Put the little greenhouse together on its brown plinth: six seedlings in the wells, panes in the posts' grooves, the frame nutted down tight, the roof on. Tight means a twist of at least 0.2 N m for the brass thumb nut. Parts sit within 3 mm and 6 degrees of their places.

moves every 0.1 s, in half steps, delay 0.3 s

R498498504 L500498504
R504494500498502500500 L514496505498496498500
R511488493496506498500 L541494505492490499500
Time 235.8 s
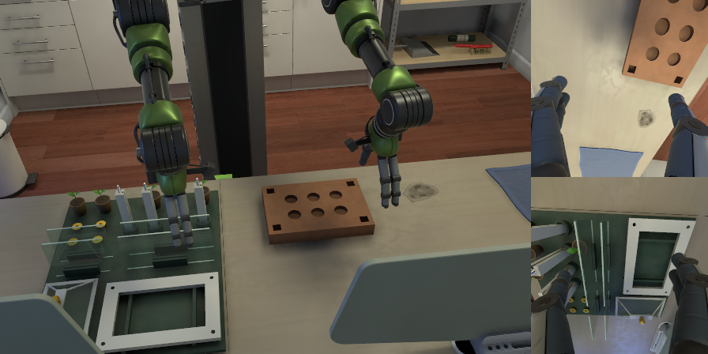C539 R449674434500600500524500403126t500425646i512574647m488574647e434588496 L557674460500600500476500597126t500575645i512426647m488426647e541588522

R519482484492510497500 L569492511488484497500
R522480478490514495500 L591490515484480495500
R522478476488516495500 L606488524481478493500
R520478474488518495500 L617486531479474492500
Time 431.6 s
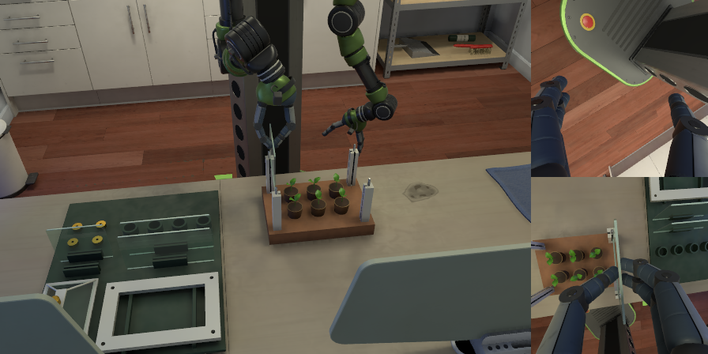C539 R499660481491594467401487492000t500492645i512507646m488506647e473648571 L566770634469594514414466538126t500575645i512426647m488426647e561648636

R500484502
hold
hold
hold
hold
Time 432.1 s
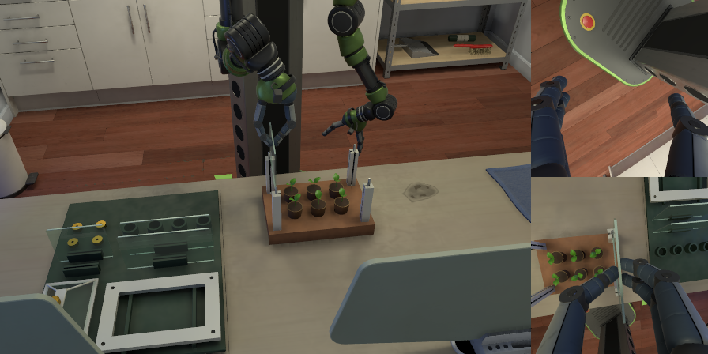C539 R499659481491594467401487492000t500492645i512507646m488506647e474648571 L566770634469594514414466538126t500575645i512426647m488426647e560648636

R496498501498498499500
R496500501498496499500
R496500501498496499500
hold
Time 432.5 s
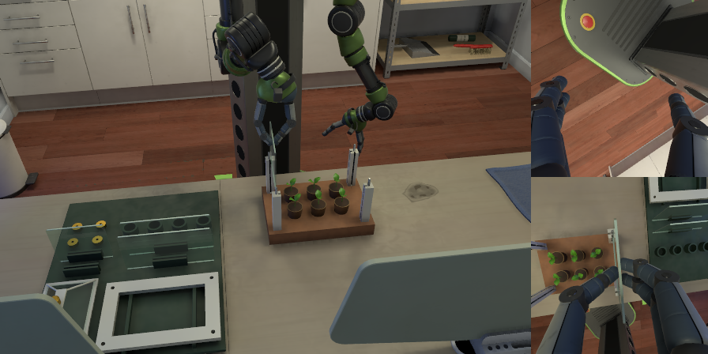C539 R499658481491594467401488492000t500492645i512507646m488506647e474648571 L566770634469594514414466538126t500575645i512426647m488426647e560648636

hold
hold
R499500502499500486500
R499502502500498475500
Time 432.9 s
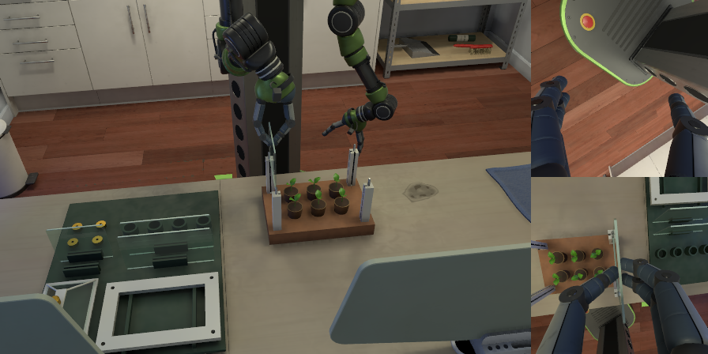C539 R498658481492594466401488490000t500492645i512507646m488506647e473648571 L566770634469594514414466538126t500575645i512426647m488426647e560648636

R499500502500498475500
R499500502
hold
hold
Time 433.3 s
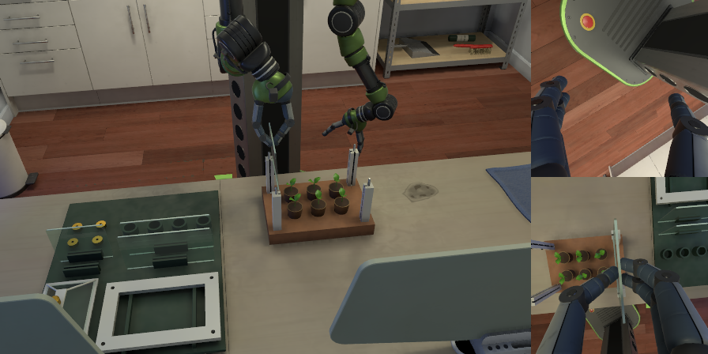C539 R499659481502594466401498489000t500492645i512507646m488506647e473648573 L566770634469594514414466538126t500575645i512426647m488426647e561648636

hold
R500498500502502508500
R498498500504502516500
hold
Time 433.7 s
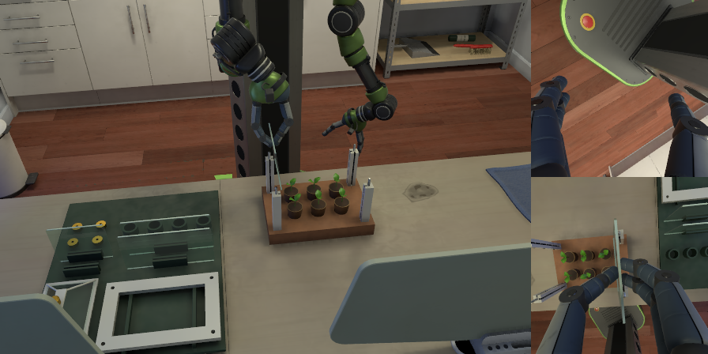C539 R499659481504594466401500489000t500492645i512507646m488506647e473648573 L566770634469594514414466538126t500575645i512426647m488426647e560648636

R499498502502500508500
hold
hold
R499496502499500502500
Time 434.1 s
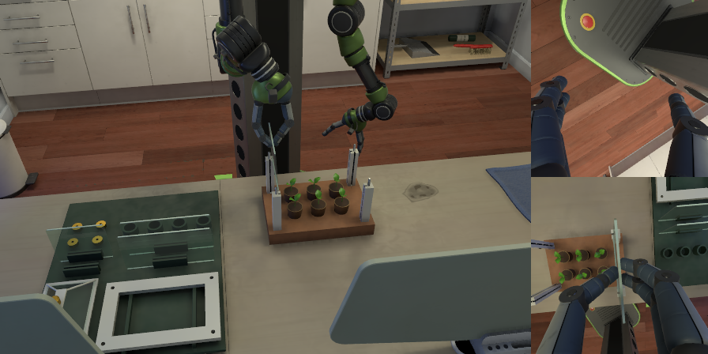C539 R498659480497595468401494490000t500492645i512507646m488506647e473648571 L566770633469594514414466538126t500575645i512426647m488426647e560648636

R500496502497498505500
R500498502496498507500
R500500502496498507500
hold
hold
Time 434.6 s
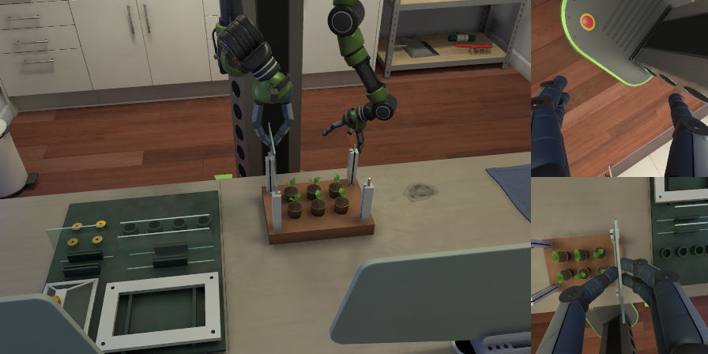C539 R498659480496594467401492489000t500492645i512507646m488506647e473648571 L566770634469594514414466538126t500575645i512426647m488426647e560648636

hold
hold
hold
R499500502
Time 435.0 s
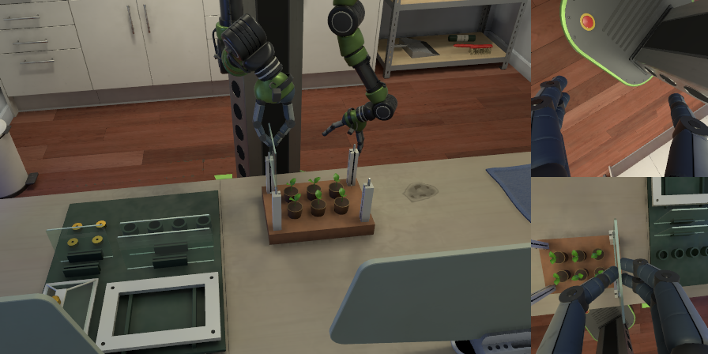C539 R498659480494594465401489489000t500492645i512507646m488506647e473648571 L566770634469594514414466538126t500575645i512426647m488426647e561648636

R499502502
R499504502
R499506502
R499506502
R499508502t500514494m500488494
R499508502
hold
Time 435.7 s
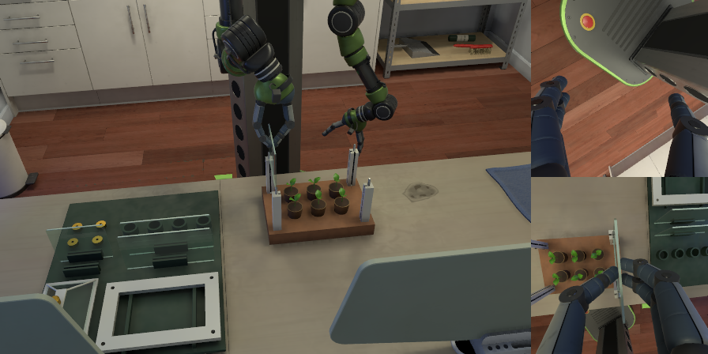C539 R498660480494594465401489489000t500492645i512507646m488506647e473648572 L566770634469594514414466538126t500575645i512426647m488426647e560648636

hold
hold
R500512502
R500524502
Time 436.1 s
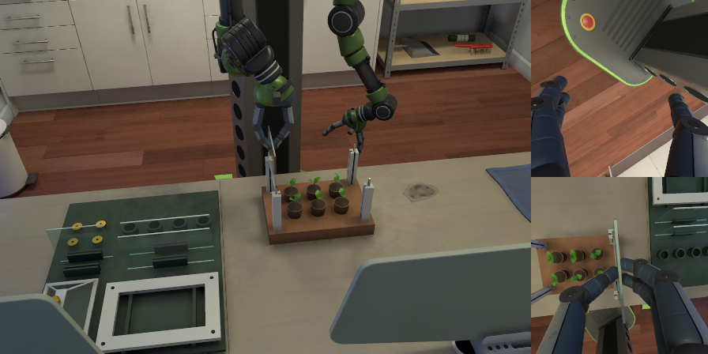C539 R498661481494594465401489489000t500492646i512507646m488506647e473648573 L566770634469594514414466538126t500575645i512426647m488426647e560648636

R500540502
R499550502498500500500
R499558502
R499562502
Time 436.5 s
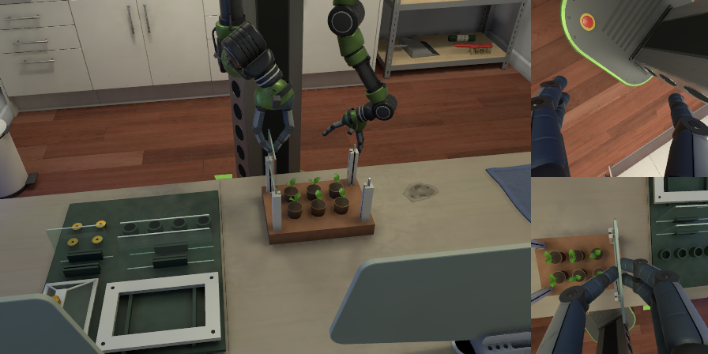C539 R498665480494594466401489489000t500492646i512507646m488506647e473648575 L566770634469594514414466538126t500575645i512426647m488426647e561648636

R500564502
R499564502
R499560502
R499552502
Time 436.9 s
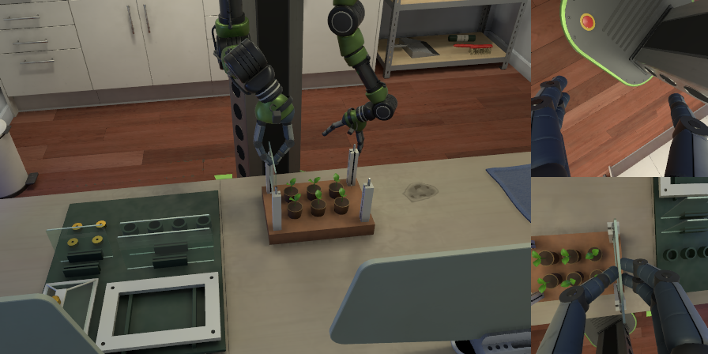C539 R498675480493593465401489489000t500492646i512507646m488506647e472648579 L566770634469594514414466538126t500575645i512426647m488426647e560648636

R499542502
R500530502
R500518500
hold
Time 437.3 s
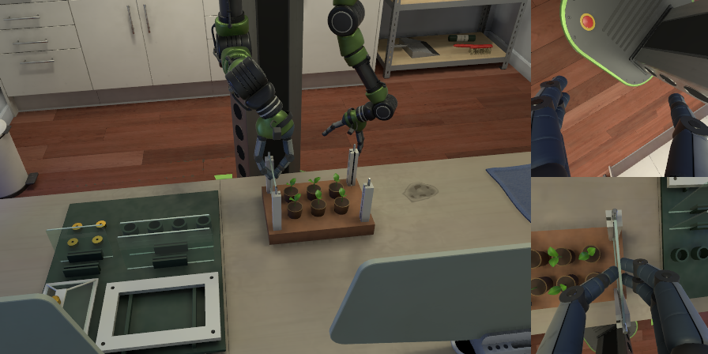C539 R498685481493593465401489489000t500492646i512507646m488506647e472648582 L566770634469594514414466538126t500575645i512426647m488426647e560648636

hold
R499500502
hold
hold
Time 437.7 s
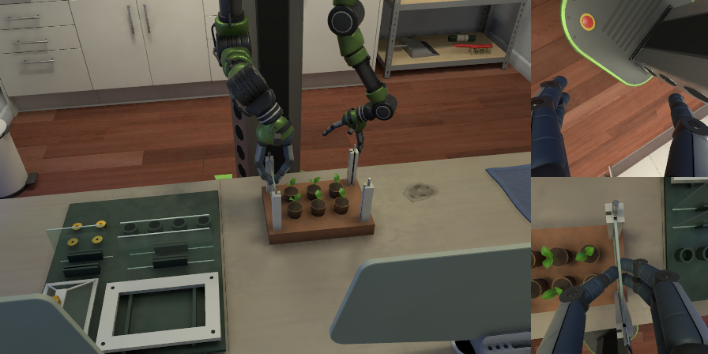C539 R498687480493593465401489489000t500492646i512507646m488506647e472648582 L566770634469594514414466538126t500575645i512426647m488426647e561648636

Rt500507497i500494497m500494497
Rt500499500i500499500m500499500
Rt500498500i500501500m500501500
Rt500497500i500503500m500503500
Rt500497500i500504500m500504500
Rt500493500i500508500m500508500
Ri500505500
hold
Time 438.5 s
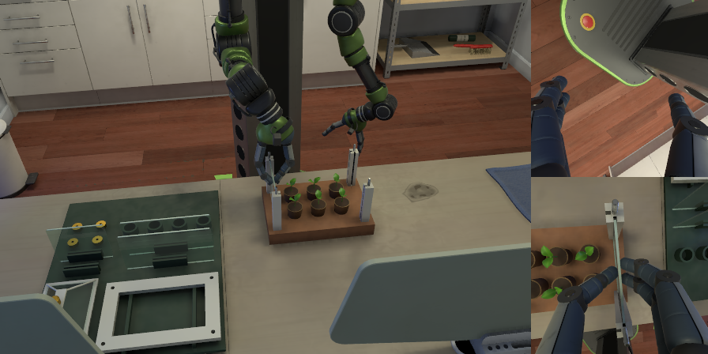C539 R498687481493593465401489489003t500489646i512509646m488508647e472648582 L566770634469594514414466538126t500575645i512426647m488426647e561648636

hold
hold
hold
hold
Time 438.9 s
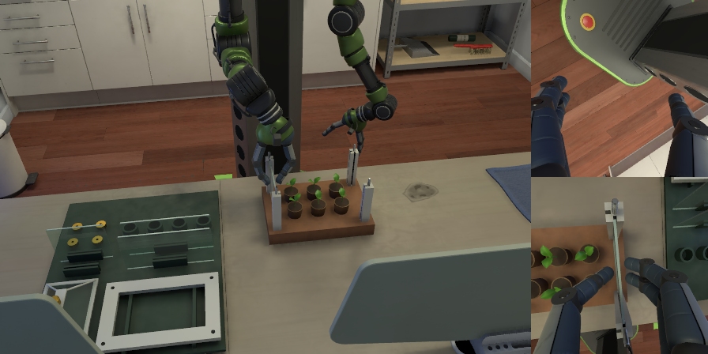C539 R498687481493593465401489489015t500483646i512515646m488516647e472648582 L566770634469594514414466538126t500575645i512426647m488426647e560648636

R498488500
R498466500
R485446496500504500500
R460432489498508500500
R429438480498520500500
R403456472496530501500
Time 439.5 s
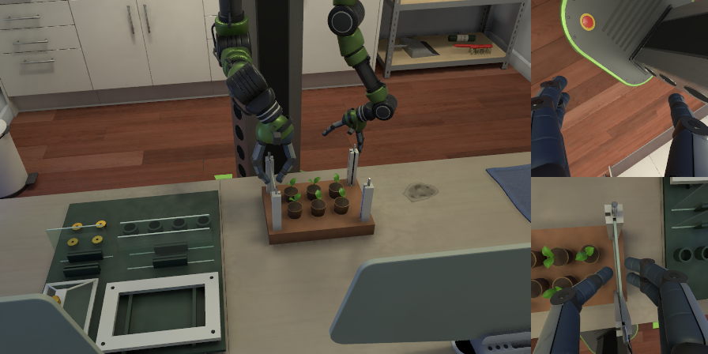C539 R498684480493593465401489489016t500483646i512515646m488516647e472648581 L566770634469594514414466538126t500575645i512426647m488426647e560648636

R387478468494540501500
R383496467494546501500
R385508468494548501500
R392512469494548501500
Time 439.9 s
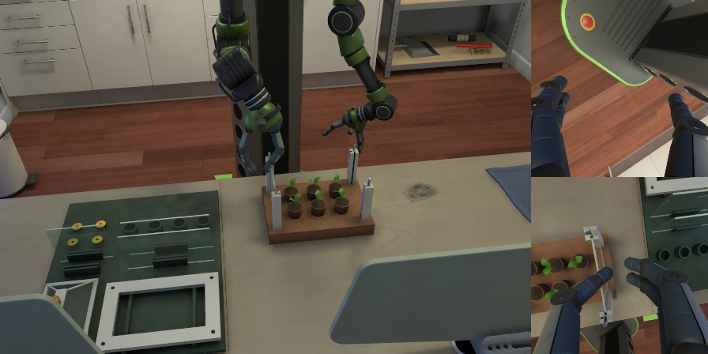C539 R486675477489593464401489501016t500483646i512515646m488516647e473648578 L566770634469594514414466538126t500575645i512426647m488426647e561648636

R394514470493546504500
R398512469493546504500
R400512469493546506500
R400512471493548506500
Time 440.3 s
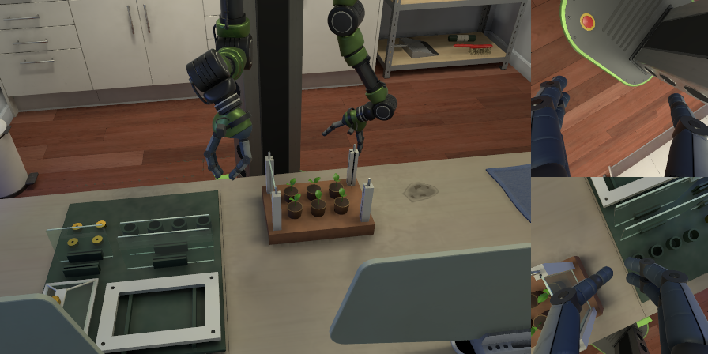C539 R466676471479592466405489529016t500483646i512515646m488516647e473648576 L566770634469594514414466538126t500575645i512426647m488426647e561648636

R402512470493548506500
R402512470493548506500
R402512470495546505500
R404512470495546505500
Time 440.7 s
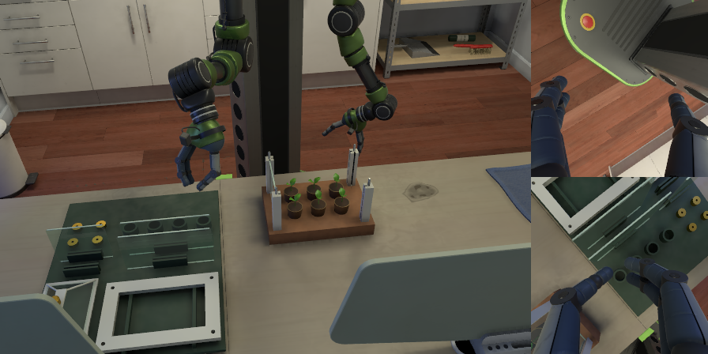C539 R449678465468590470417488554016t500483646i512515646m488516647e472648572 L566770634469594514414466538126t500575645i512426647m488426647e560648636

R402512470495546505500
R402512468496546507500
R400512469496546507500
R397512467496546507500
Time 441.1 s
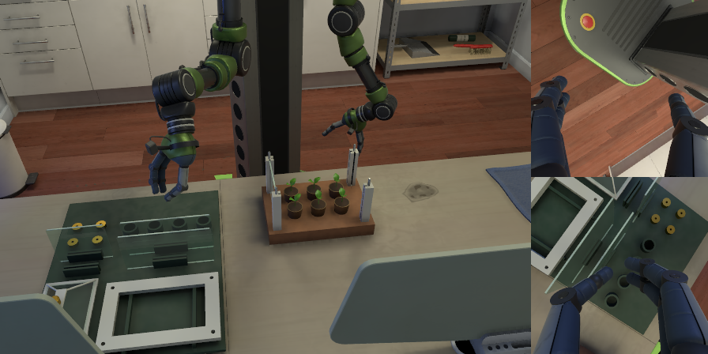C539 R432681460459588478435488575016t500483646i512515646m488516647e469647565 L566770634469594514414466538126t500575645i512426647m488426647e560648636

R395512468498548507500
R392512465498548507500
R391512465498546507500
R391512465498542507500
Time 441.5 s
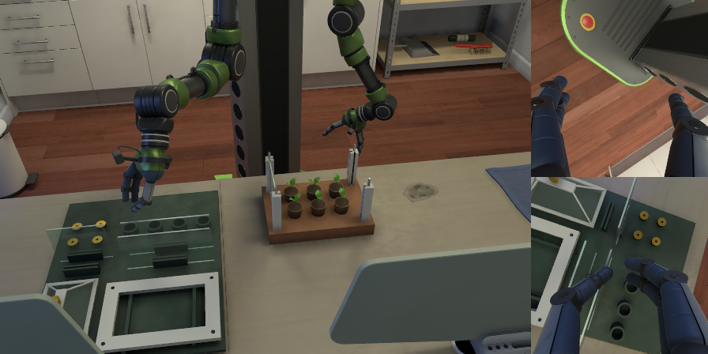C539 R414683455451586489458488590016t500483646i512515646m488516647e464645555 L566770633469594514414466538126t500575645i512426647m488426647e560648636

R400510469498536507500
R416508475499530506500
R440504484499520504500
R467500492
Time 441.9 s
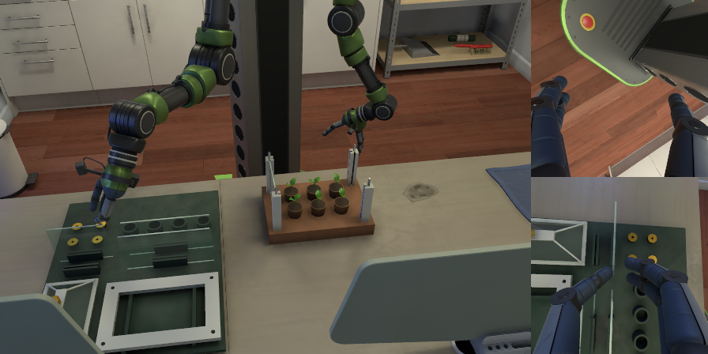C539 R395686449447585502484488598016t500483646i512515646m488516647e457640542 L566770633469594514414466538126t500575645i512426647m488426647e560648636

R489498498499504502500
hold
hold
hold
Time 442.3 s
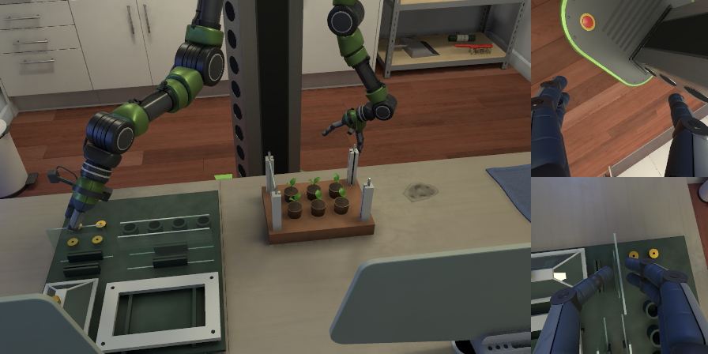C539 R385687446446584508496487599016t500483646i512515646m488516647e453637536 L566770633469594514414466538126t500575645i512426647m488426647e561648636

hold
hold
hold
R502496501
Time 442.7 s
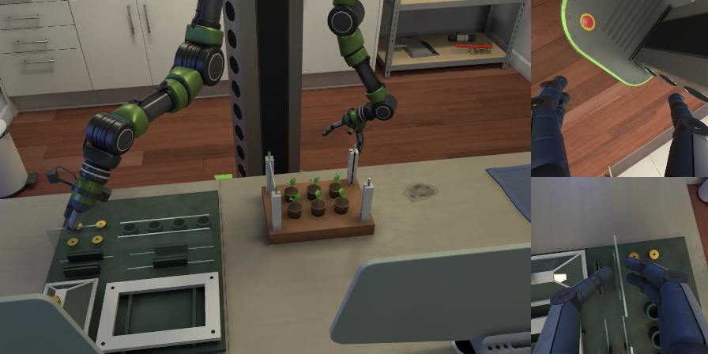C539 R385687446445583508496488599016t500483646i512515646m488516647e453637536 L566770633469594514414466538126t500575645i512426647m488426647e561648636

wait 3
R501516504500500498500
R501534506501502498500
R502544508
R501540506
R501524504
hold
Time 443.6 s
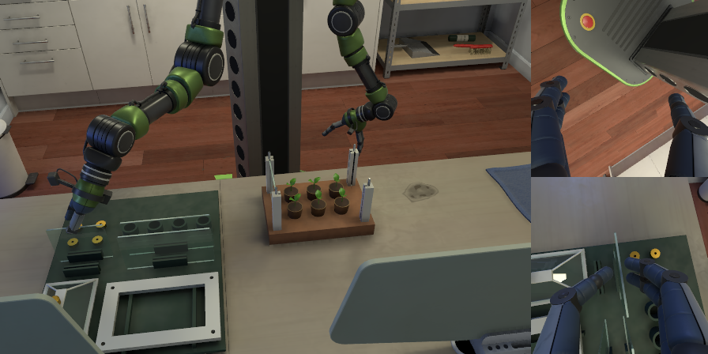C539 R385690446446584509497487599016t500483646i512515646m488516647e453637536 L566770633469594514414466538126t500575645i512426647m488426647e560648636

hold
R501498504
hold
hold
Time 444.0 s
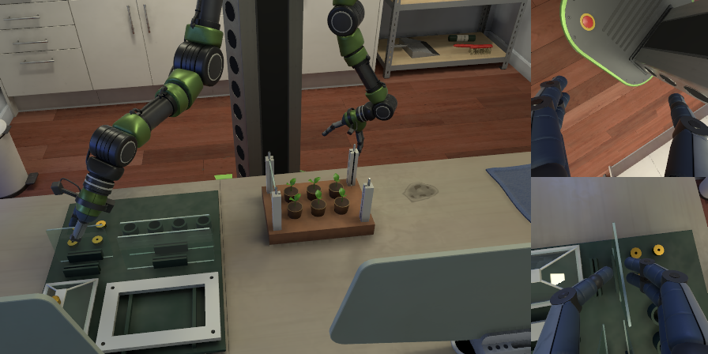C539 R385695446446584509497487599016t500483646i512515646m488516647e453637536 L566770633469594514414466538126t500575645i512426647m488426647e560648636

Rt500506499i500496500m500494499
hold
Rt500506500i500496501m500494500
Rt500505500i500495500m500495500
Rt500504500i500495500m500495500
Rt500505500i500494500m500495500
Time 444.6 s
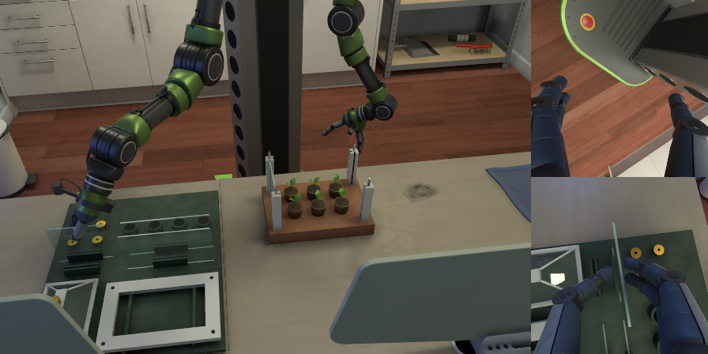C539 R385695446446584509497487599007t500488645i512512646m488511646e453637536 L566770633469594514414466538126t500575645i512426647m488426647e561648636

Rt500501500i500499500m500499500
Rt500506497i500496498m500495498
Rt500511494i500492495m500491495
Rt500515492i500489494m500488494
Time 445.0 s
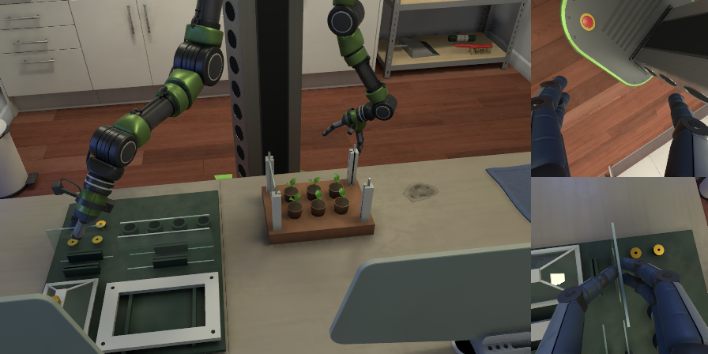C539 R385695446446584509497487599000t500491646i512508647m488508647e453637536 L566770633469594514414466538126t500575645i512426647m488426647e561648636

Rt500513493
Rt500513494
R500494502
R500476502
R503452503
R517428510498496500500
R538416520500492500500
